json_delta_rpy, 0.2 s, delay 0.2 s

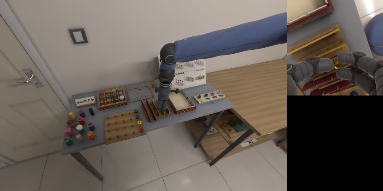R 653 -73 74, 0 1 -100, -99 11 0, 4, tips 0 -14 158, 15 12 160, -15 12 160. Base. Head 4 43. Camera 139 2 654, 72 6 -69, 7 -100 0

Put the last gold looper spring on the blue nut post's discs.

{"arm": {"position": {"x": 20.3, "y": -42.5, "z": 0.3}, "rotation": {"roll": -0.4, "pitch": 0.2, "yaw": -1.8}, "grip": 0.00}}
